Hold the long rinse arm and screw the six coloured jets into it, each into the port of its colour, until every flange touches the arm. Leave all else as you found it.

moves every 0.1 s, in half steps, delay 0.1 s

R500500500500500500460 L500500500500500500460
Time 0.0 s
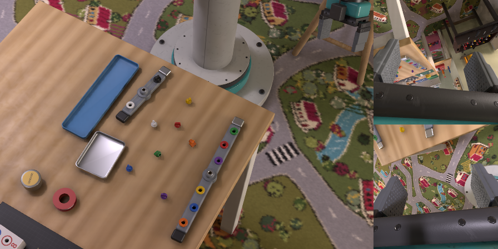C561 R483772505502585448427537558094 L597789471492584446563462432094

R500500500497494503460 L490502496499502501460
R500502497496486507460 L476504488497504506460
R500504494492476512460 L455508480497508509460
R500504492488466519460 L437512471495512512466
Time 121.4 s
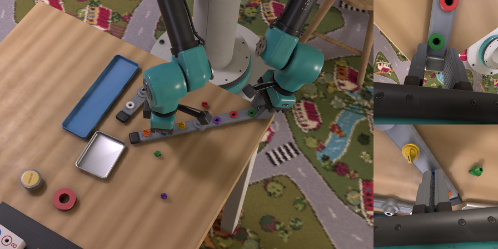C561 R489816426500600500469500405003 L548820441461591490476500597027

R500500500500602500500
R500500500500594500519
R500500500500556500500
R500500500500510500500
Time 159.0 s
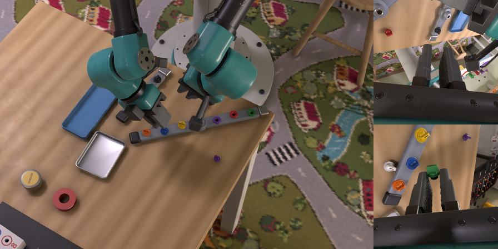C561 R489803426562575476558437448015 L498786435455582536422445529015

R500490538559566451500 L469502504
R500490538563564450500 L483502501
R500490538565562451500
R498490534562556454500
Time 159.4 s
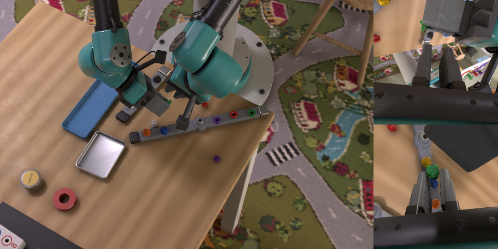C561 R489800435576559474494466406015 L494786436455582536422445529015

R498490531558550456500
R500492527550542461500
R499494521541532470500
R499496516532524478500
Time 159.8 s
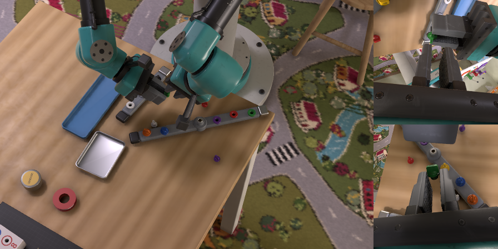C561 R489799440582549469464502407015 L494786436455582535422445529015

R498496511522516482500
R497498506511508491500
hold
R503500500500500500500
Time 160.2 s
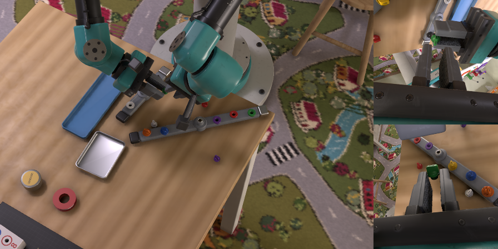C561 R489798441583546468457515411015 L494786436455582535422445529015

hold
R500500500 L499502501
L495510506497500500500
L489518509496502502500
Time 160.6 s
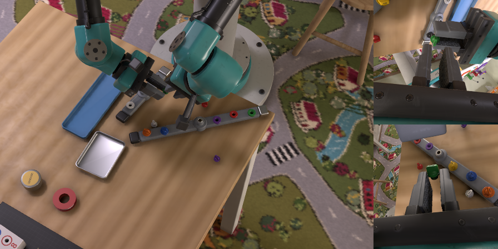C561 R489798441583546468457515411015 L493787436455582535422445529015

L486526512
L485532513497502500500
L485528510
L489520509
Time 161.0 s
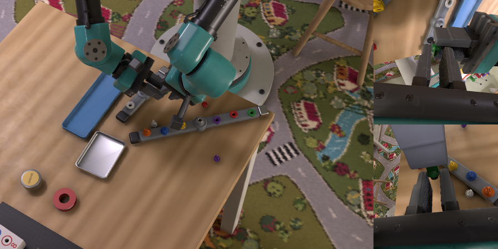C561 R489798441583546468457515411015 L490793439455583534423445531015

L496512504
hold
hold
L499498499500500500485
